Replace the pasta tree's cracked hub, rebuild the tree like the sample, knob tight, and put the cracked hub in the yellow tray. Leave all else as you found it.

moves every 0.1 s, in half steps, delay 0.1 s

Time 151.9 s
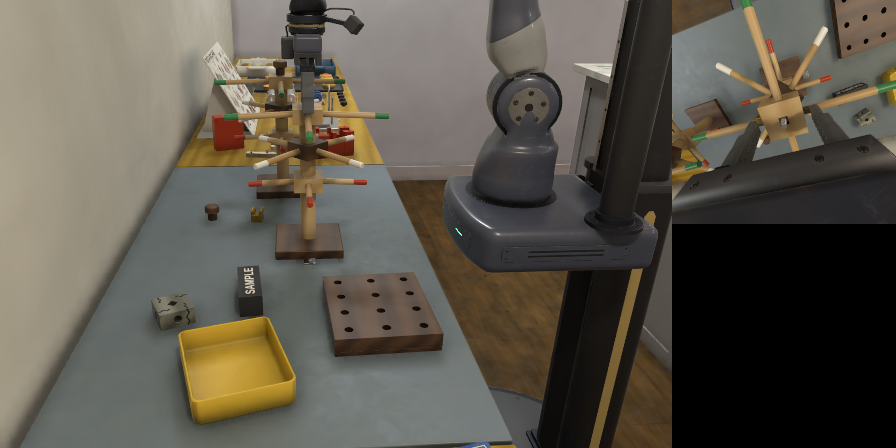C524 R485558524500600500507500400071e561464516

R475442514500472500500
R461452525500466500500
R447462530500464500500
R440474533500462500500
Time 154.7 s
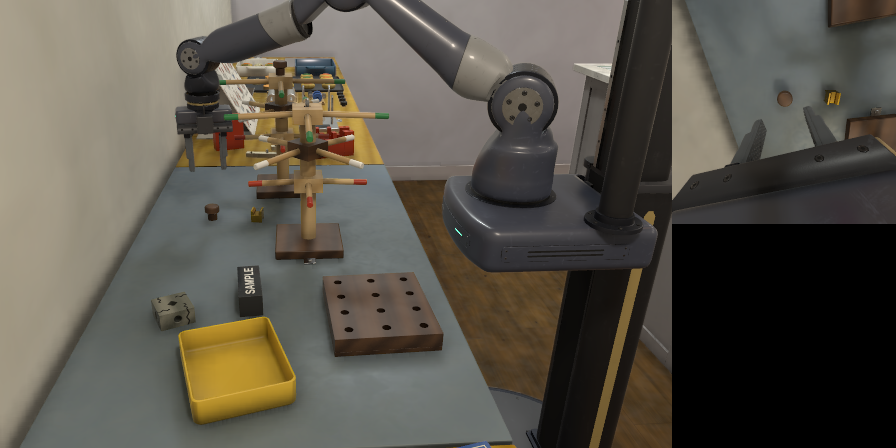C524 R430603556500600500597500524054e503507535

R503558500
R502530499
R502510499
hold
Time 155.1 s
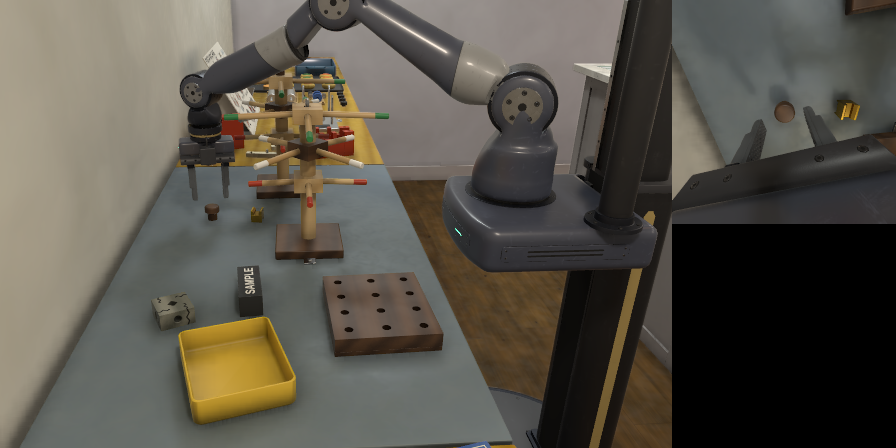C524 R430617556500600500597500524054e499514536

hold
hold
hold
R503496500
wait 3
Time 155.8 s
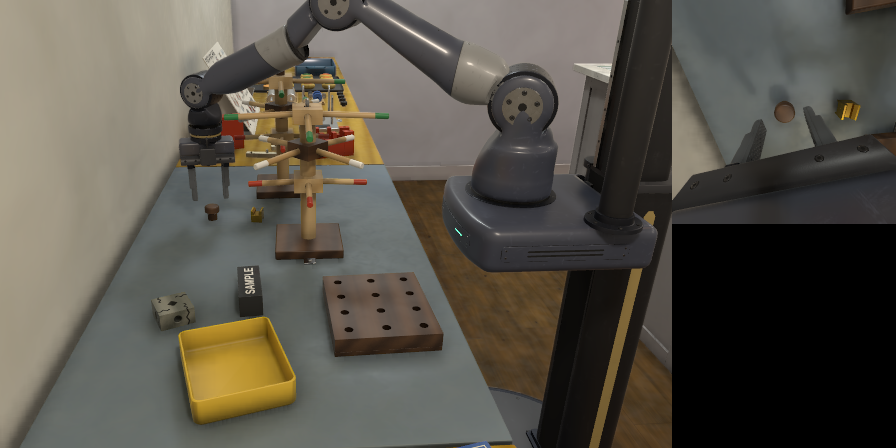C524 R430616556500600500597500524054e500514536

R503514498
R503528498
R503532498
R502528499
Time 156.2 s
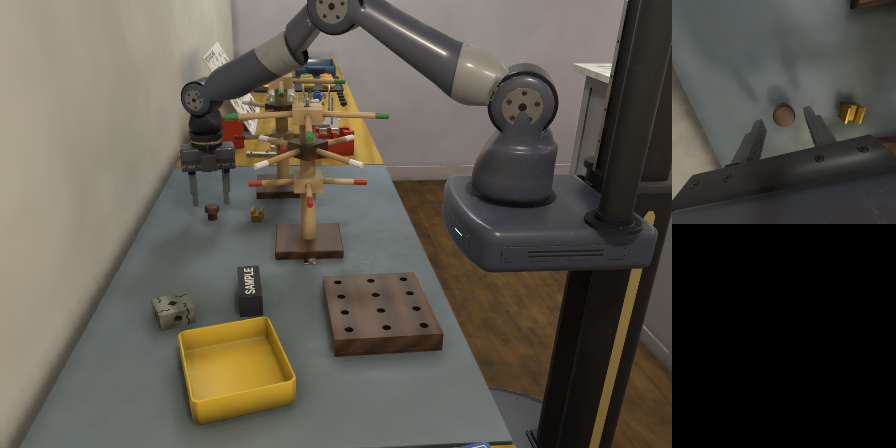C524 R431621556500600500597500524054e499516536

R502528499
R503524500
R503514500
hold
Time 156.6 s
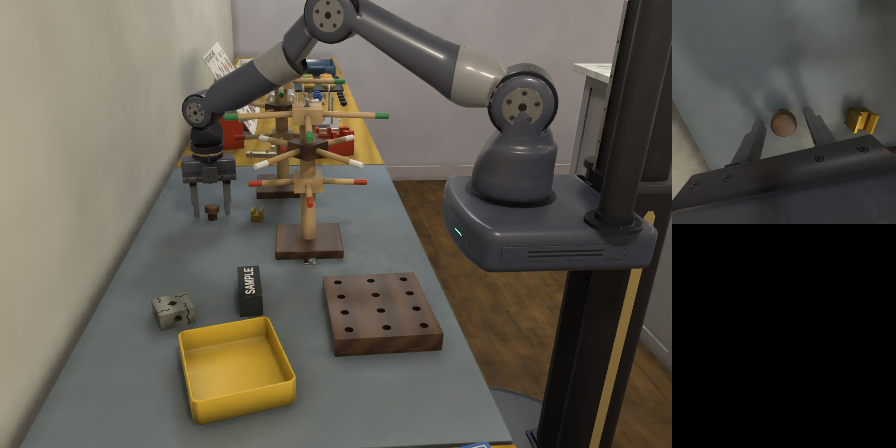C524 R431626556500600500597500524054e497520536

hold
R500498500500500500460
R500498500500500500460
R503498500500500500460
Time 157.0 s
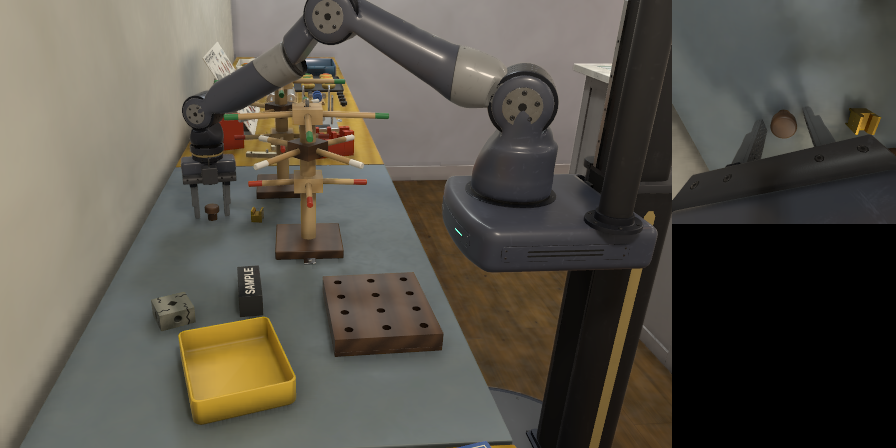C524 R431627556500600500597500524048e497520536

R503498500500500500460
R503498500500500500465
hold
hold
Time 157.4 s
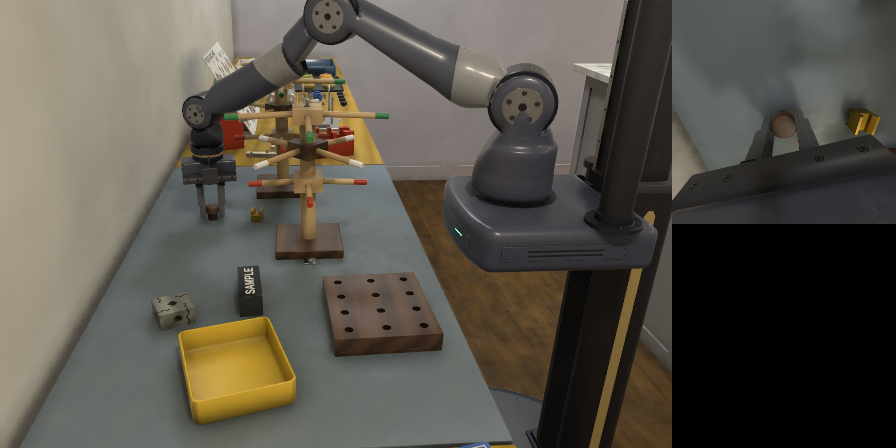C524 R431627556501600500597499524029e497520536

R500498500
hold
hold
hold
R502476499
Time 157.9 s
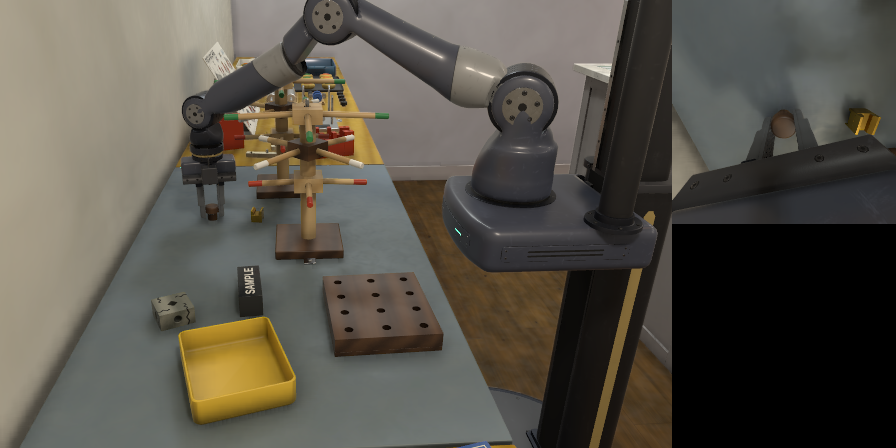C524 R431627556501600500597499524027e497520536

R503452500500498500500
R506428498500490500500
R514416495500480500500
R523406487500474500500
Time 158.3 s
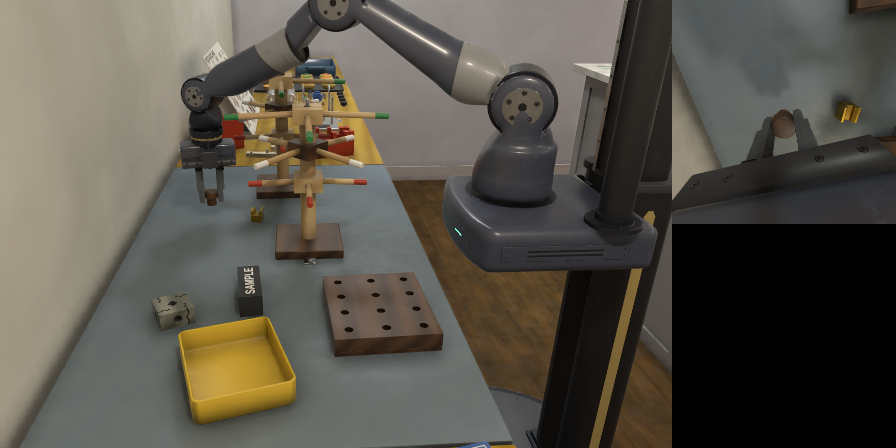C524 R431615555500600500596500529027e499514536

R532404483500472500500
R539404478500472500500
R545408476500472500500
R551412474499472498500
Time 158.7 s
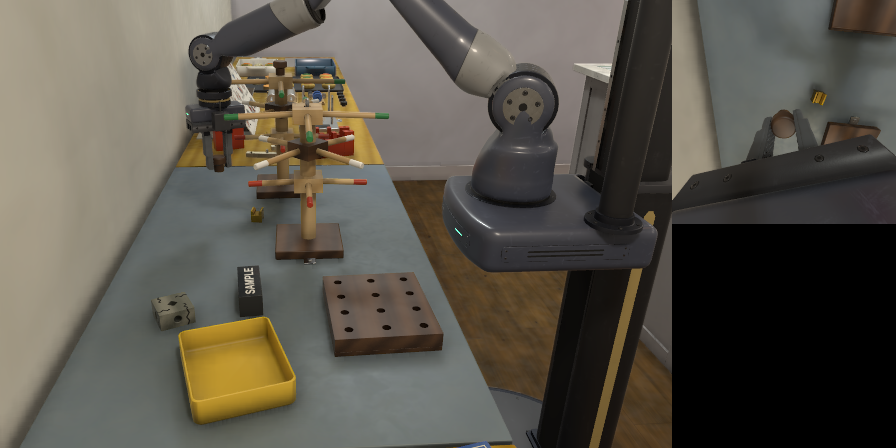C524 R438595551499600500587500549027e509498532

R554414472499470498500
R555416470500470500500
R559418468500470500500
R563422467499472498500
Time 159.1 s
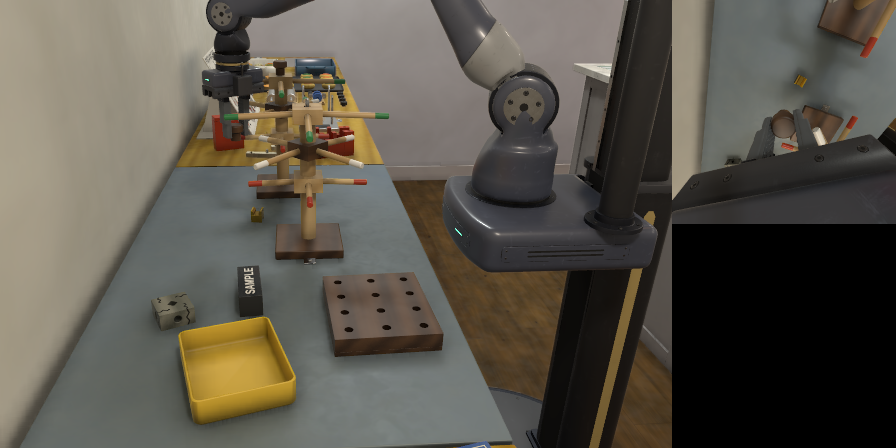C524 R450577545499600500574500567027e522483527

R563422467499472498500
R566424465500472500500
R568428464502472499500
R569430462500470497500
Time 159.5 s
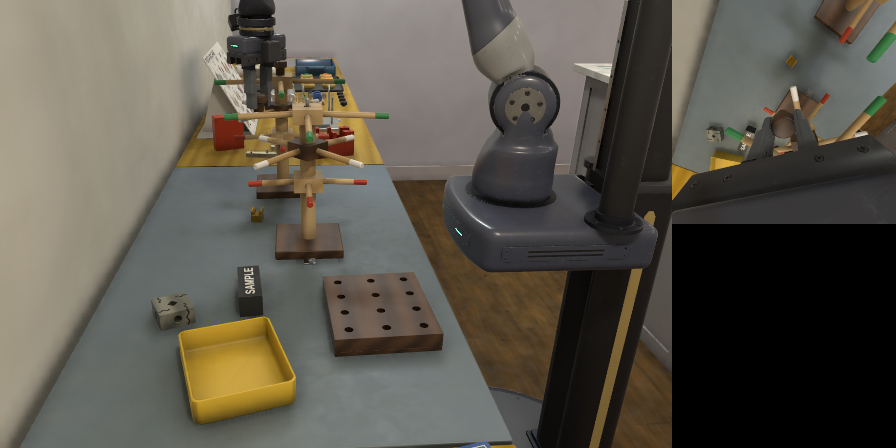C524 R463560537499600500558500581027e538472522

R571434461499470498500
R574444462500472500500
R572454463500474500500
R557478469499478498500
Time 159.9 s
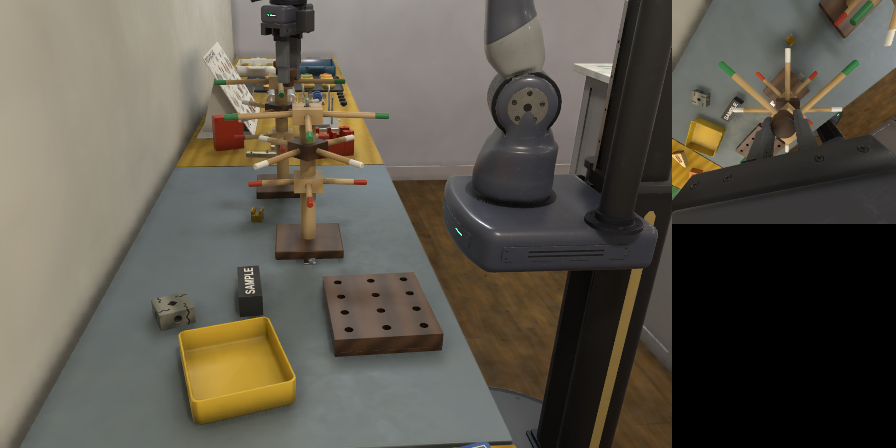C524 R479547528499600501539500592027e556465517

R538504481499486498500
R518524491499492498500
R506530498
R500522500
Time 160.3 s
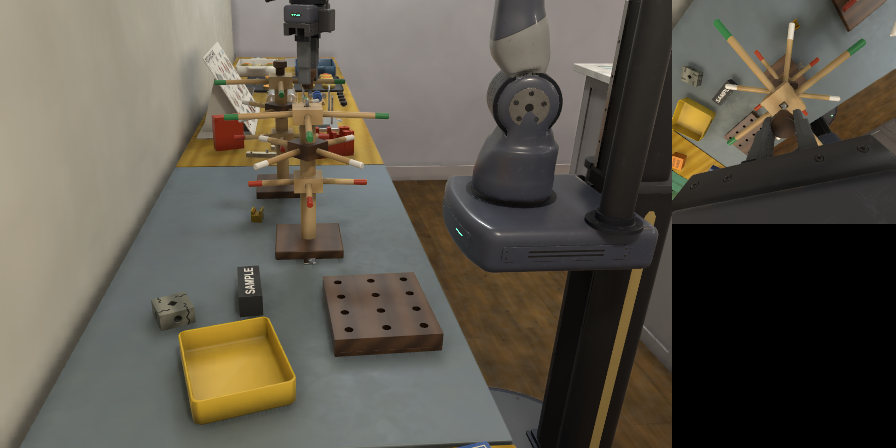C524 R486549524500600500530500595027e565463515

hold
hold
hold
R501506502
R501512502
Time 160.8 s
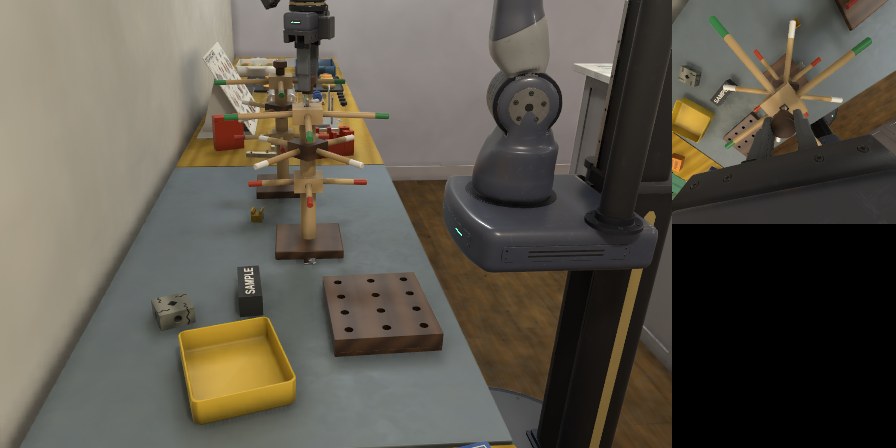C524 R486551524500600500530500595027e564463515

R501514502
R500514500
R500514500
R501518502
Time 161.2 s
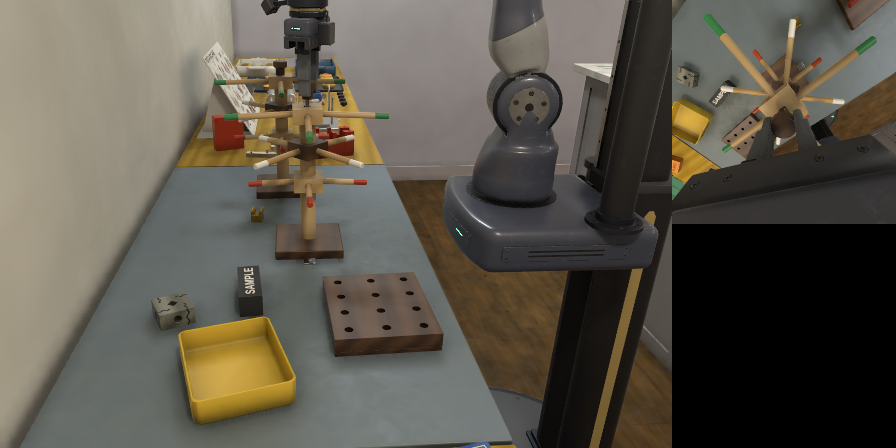C524 R486553524500600500530500595027e563463515

R501518502500500500500
hold
hold
R500508500
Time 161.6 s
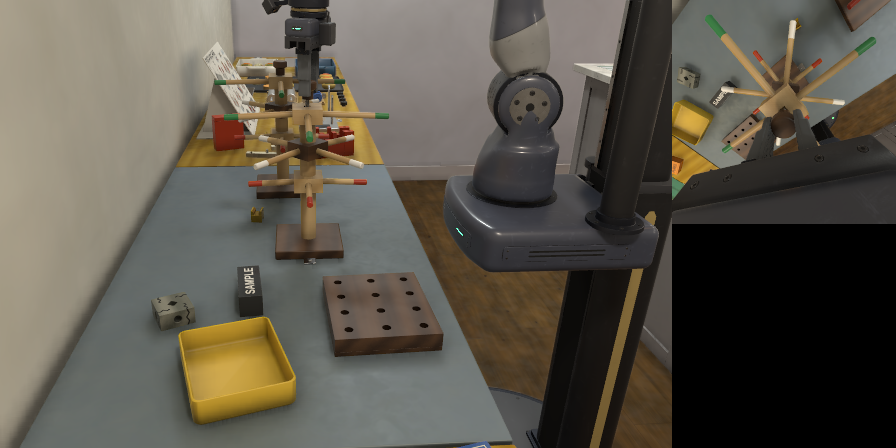C524 R486553524499600500530500595027e563463515

R500500500
R498496501
R498494501
hold
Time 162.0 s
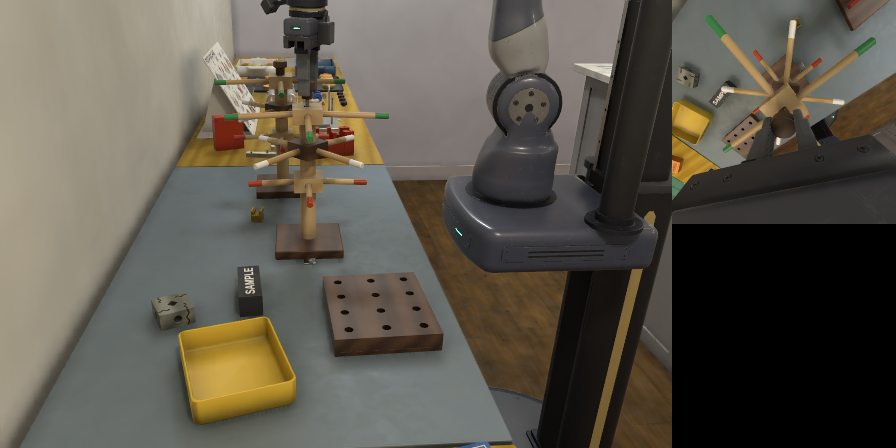C524 R485553524500600500530500595027e563463515

R501496502
hold
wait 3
R500502500
hold
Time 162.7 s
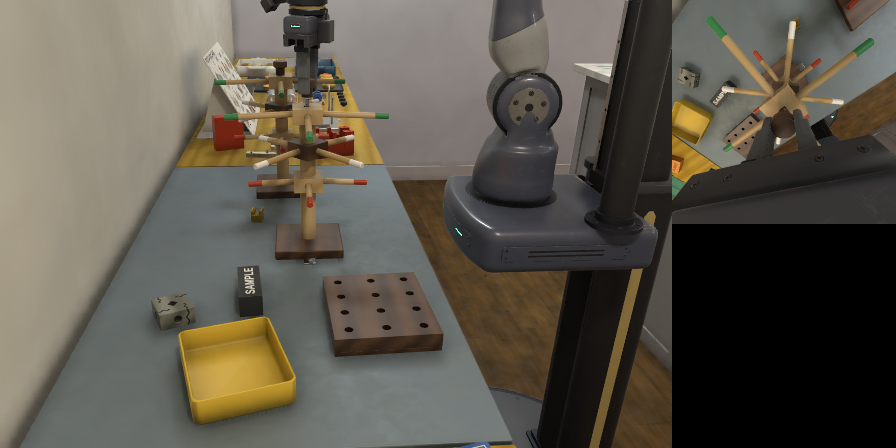C524 R485552524500600500530500595027e563463515

hold
hold
R501502502
R501506502
R501510502
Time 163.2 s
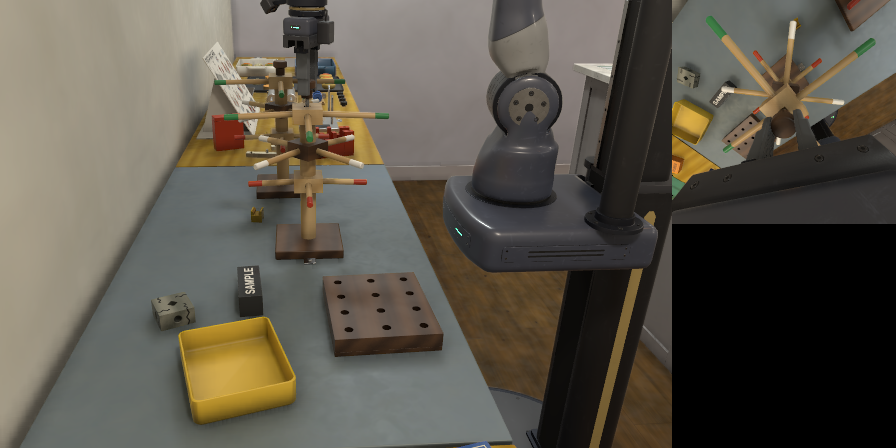C524 R485553524500600500530500595027e563463515

R501510502
R501512502
R501510502
hold
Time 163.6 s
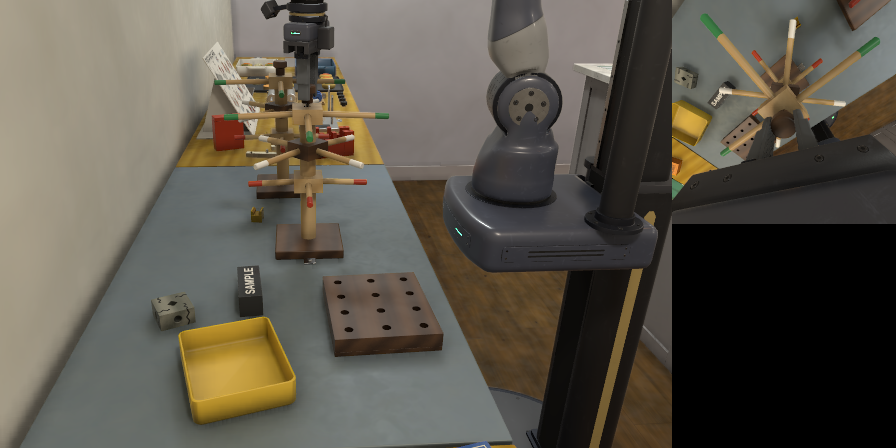C524 R485555524500600500530500595027e562463515

hold
R500504500500544500500
R500504500500588500500
R500504500500604500500
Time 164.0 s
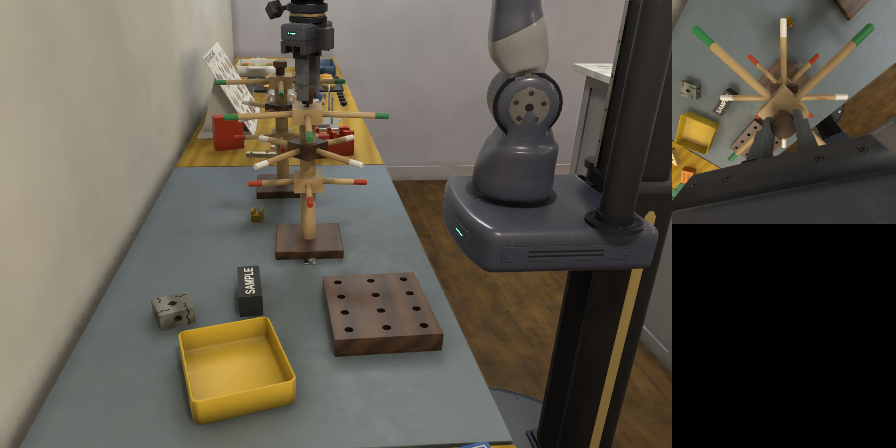C524 R485555524500600500550500587027e562463515

R500504500500606500500
R500504500498606501500
R498504501498606501500
R498504501498606501500
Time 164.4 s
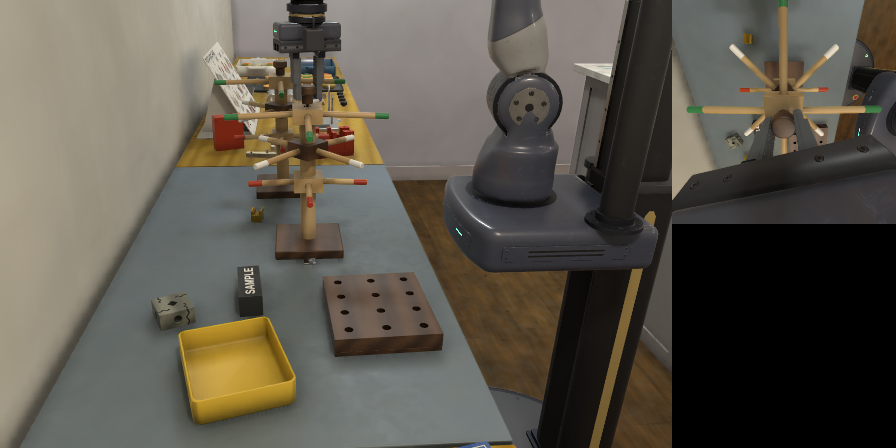C524 R485555524500600500596500527027e562463515

R498504501498608501500
R498504501498606501500
R498504501498606501500
R498504501498606501500
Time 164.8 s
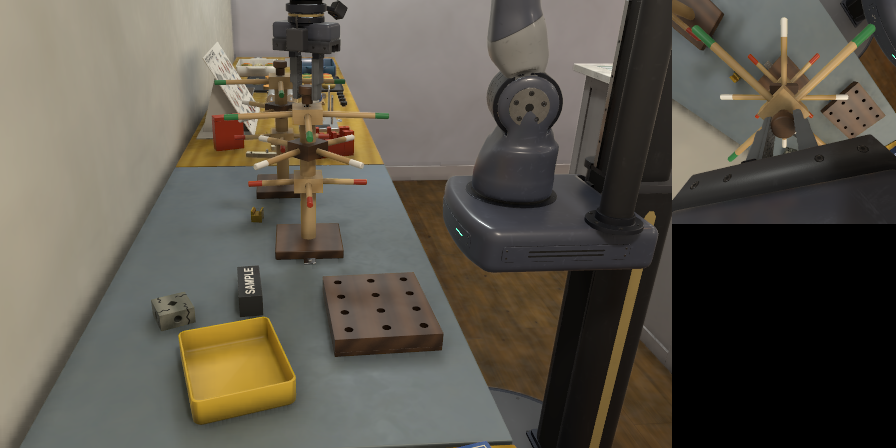C524 R485555524500600500587500450027e561463515

R500504503498606501500
R500504503500606500500
R501504502500608500500
R501504502501608502500
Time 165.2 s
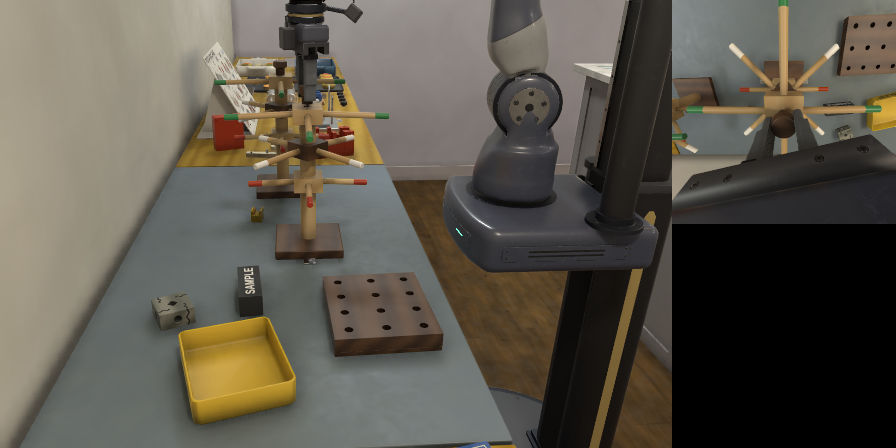C524 R485555524500600500526500403027e561463516

R501504502500608500500
R501504502500606500500
R501504502500604500500
R501504502498604501500
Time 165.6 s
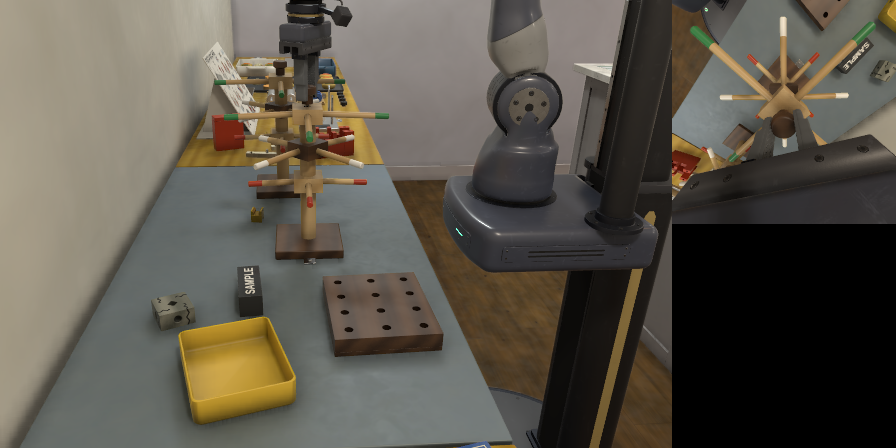C524 R485555525500600500449500414027e561463516

R501504502500606500500
R501504502500608500500
R501504502498608501500
R501504502498606501500
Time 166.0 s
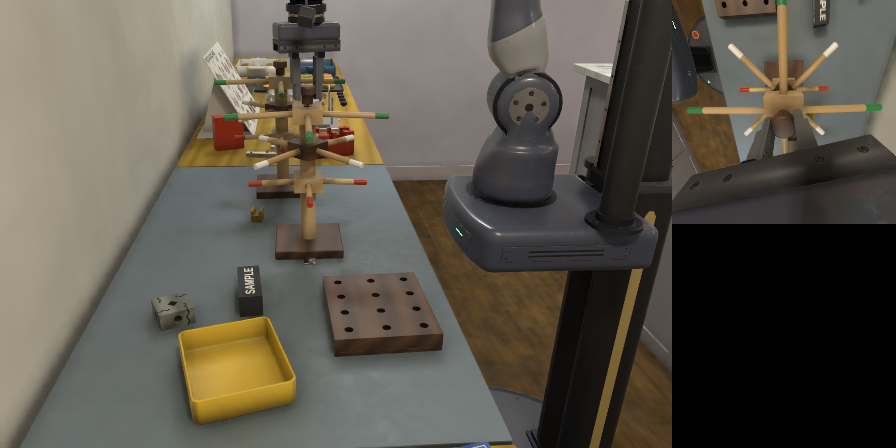C524 R485555525500600500403500475027e561463516

R500504500500606500500
R500504500501606502500
R500504500500606503500
R500504500498606501500
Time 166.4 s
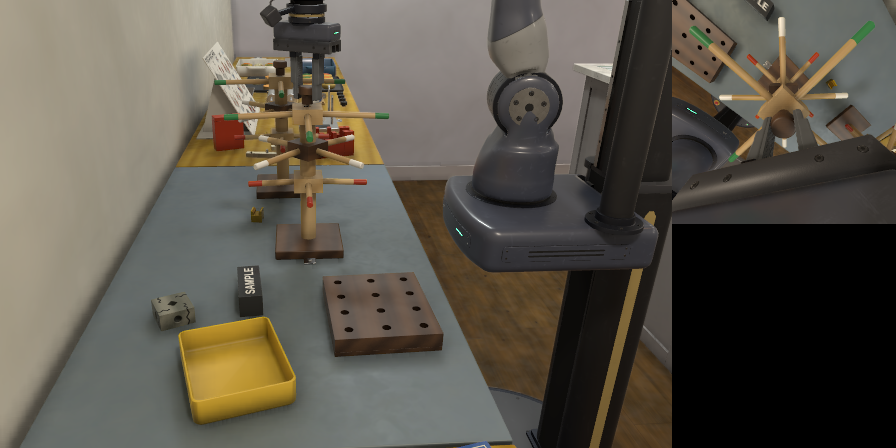C524 R485555525501600500414500551027e561463516

R500504500500606500500
R500504500501606502500
R500504500501600502500
R500504500500564500500
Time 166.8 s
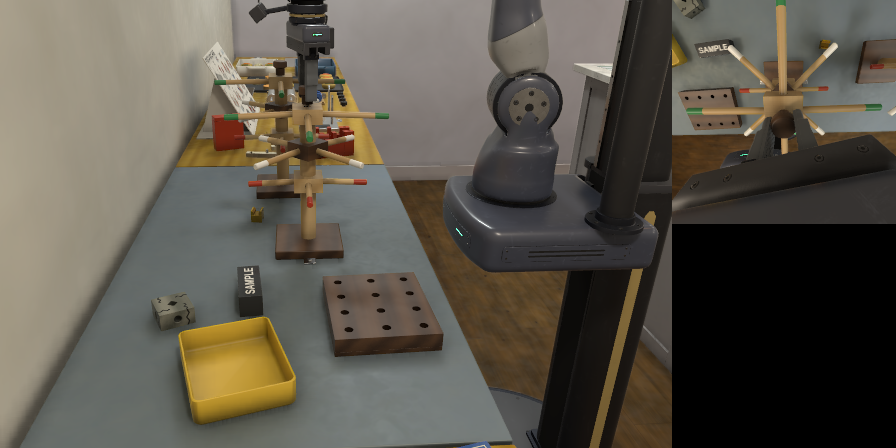C524 R485556524500600500475500597027e562463516

hold
hold
hold
R500502500500500500512
R498500501500494500500
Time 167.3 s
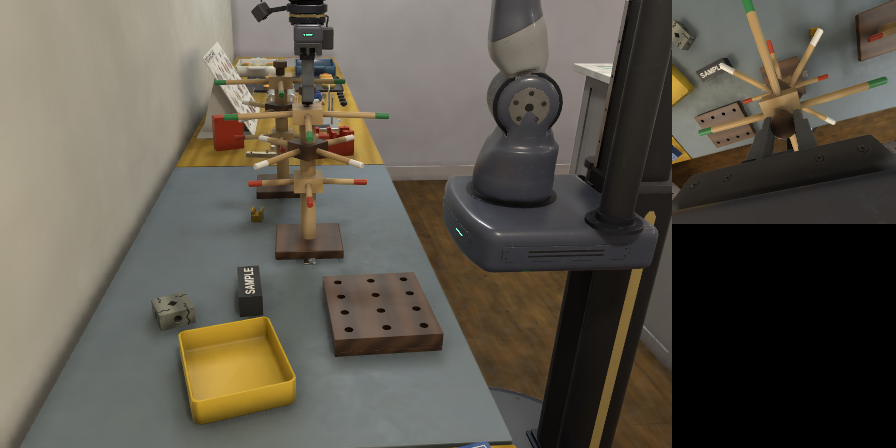C524 R485556524500600500493500600027e562463516

R498500501500456500500
R500498500501416502500
R503498500501400502500
R503498500500396500500
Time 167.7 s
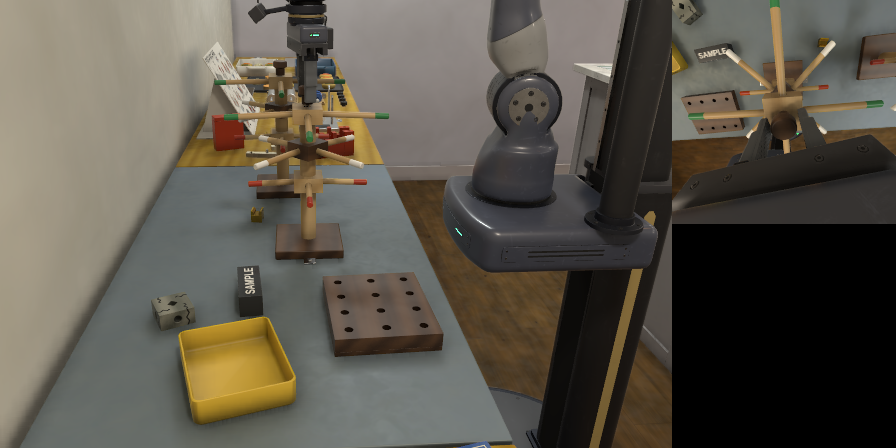C524 R485556524500600500462500593039e562463516

R501498502500394500500
R498500501500394500500
R500500500500394500500
R500500500502394499500
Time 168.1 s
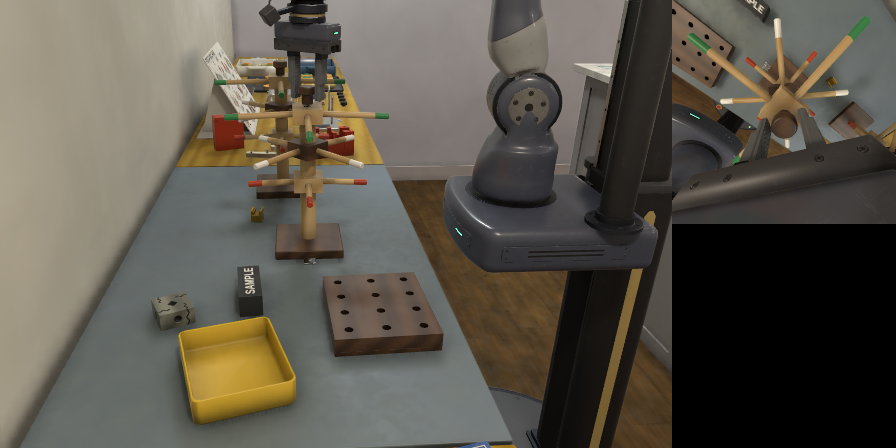C524 R485555524500600500408500539039e562463516

R501500502502394499500
R501500502500394500500
R501498502500396500500
R501498502500396500500
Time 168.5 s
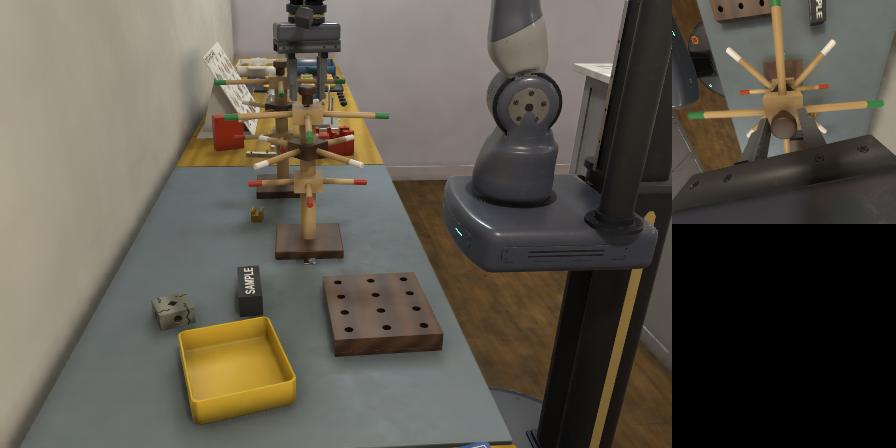C524 R485556524500600500408500462039e562463516

R500500500500396500500
R500500500500394500500
R503500500500394500500
R503500500500394500500
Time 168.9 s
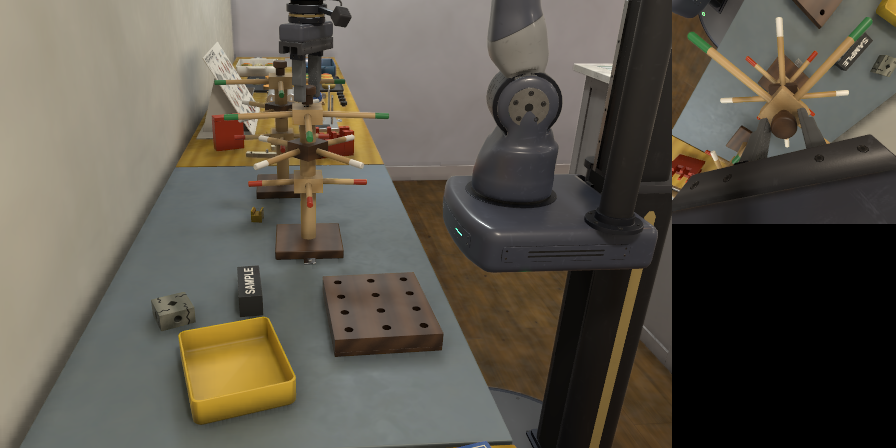C524 R485555524500600500462500407039e562463516

R501500502502394499500
R500500500502394499500
R500498500500396500500
R501498502500394500500
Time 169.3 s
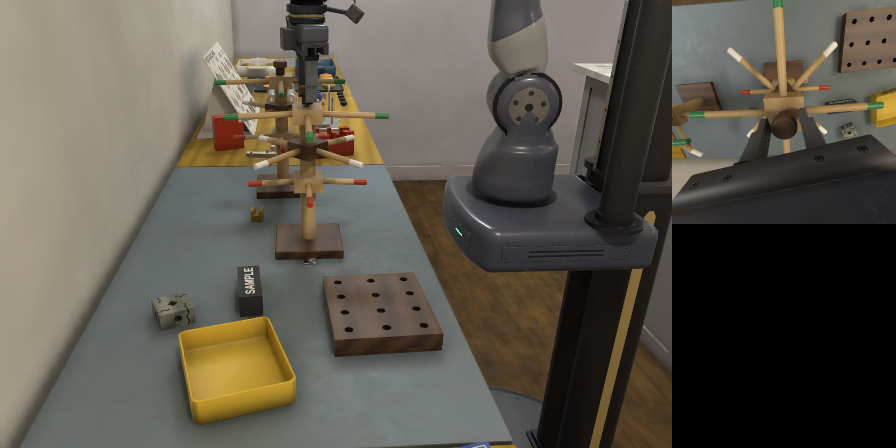C524 R485556524500600500539500408039e562463516

R501500502500394500500
R500500500500394500500
R500500500500394500500
R501500502501396502500
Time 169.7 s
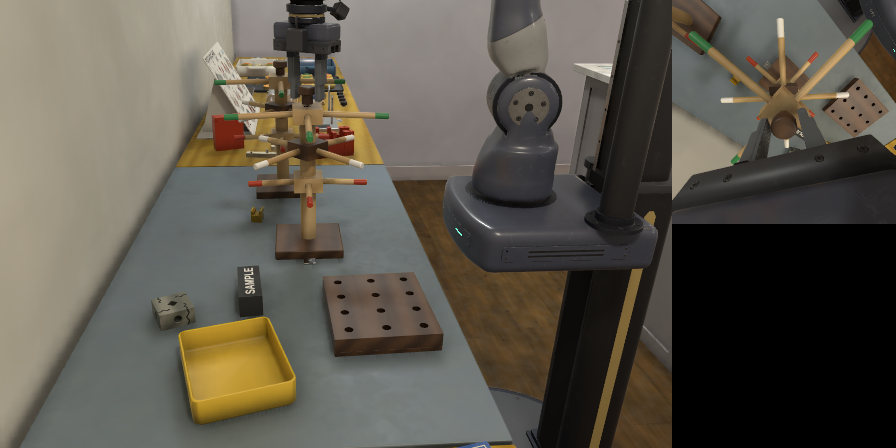C524 R485556524500600500593500464039e562463516

R501500502501394502500
R501498502500394500500
R500498500500394500500
R500500500500396500500
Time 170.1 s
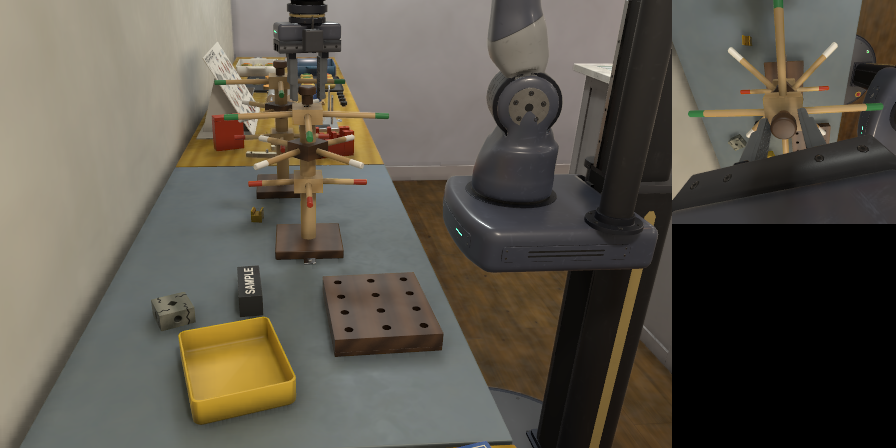C524 R485555524500600500591500541039e562463516

R503500500502394499500
R501500502500402500500
R500498500500440500500
R501498502500478500500
